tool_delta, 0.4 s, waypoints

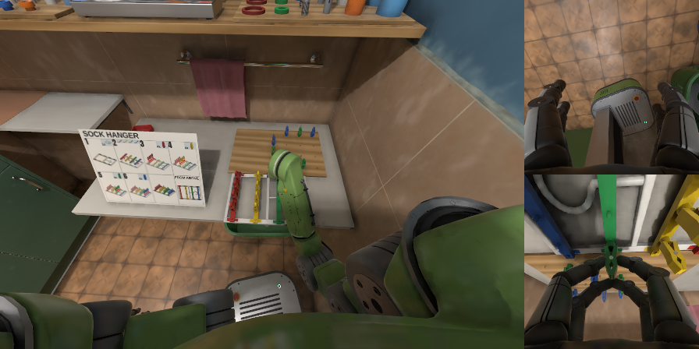R 74 590 435, 4 85 53, -100 0 7, 11, tips 18 -13 145, 18 14 145, -18 5 142, -18 -4 142. L -441 784 -109, 0 100 0, 23 0 97, 126, tips 18 74 147, 18 -74 147, -18 -74 147, -18 74 147. Base. Head -12 54. Camera 1468, 0 81 58, 100 0 0

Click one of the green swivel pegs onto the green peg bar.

R509499514500501500489t500524487i500464478m500475484r500526483 L500500500
